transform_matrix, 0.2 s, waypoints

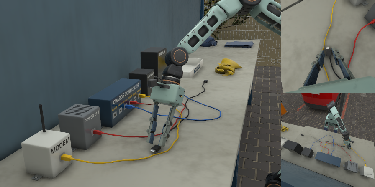R 544 433 899, 9 50 -86, 98 -20 -1, 33. Base. Camera 235 1278 1345, 37 -88 -31, -92 -38 -4
matrix: 0.178 0.980 0.093 0.544 0.845 -0.200 0.495 0.433 0.504 -0.010 -0.864 0.899; gripper: 0.033
base: 0.000 0.000 0.000

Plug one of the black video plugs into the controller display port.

matrix: 0.177 0.980 0.094 0.544 0.845 -0.200 0.495 0.432 0.504 -0.009 -0.864 0.886
